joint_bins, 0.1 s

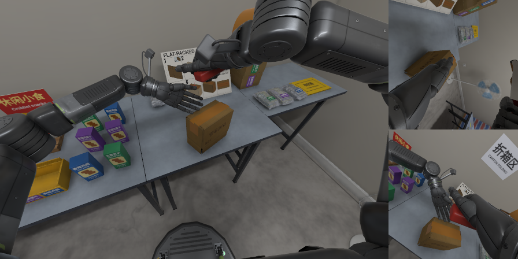R joints 111 44 -78 122 74 -74 59, 437 -69 1151, 18 11 -98, 88 42 21, 0, tips 65 96 79, 22 51 78, 5 37 73, -12 36 69, -29 45 70. L joints 84 28 -81 76 142 -55 60, 497 -62 1075, -57 -82 7, -55 44 71, 30, tips 55 -104 74, 27 -144 97, 5 -153 102, -17 -144 98, -39 -122 86. Torso joints 282. Base. Head -6 46. Camera 95 -8 1370, 66 -7 -75, -11 -99 1

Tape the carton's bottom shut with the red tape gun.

130 135 122 127 130 123 105 0 128 128 128 128 128 128 128 128 128 128 128 128 128 128 128 129 128 128 129 128 128 129 79 128 128 128 128 128 128 128 128 128 128 128 128 128 128 128 126 128 128 128 128 128
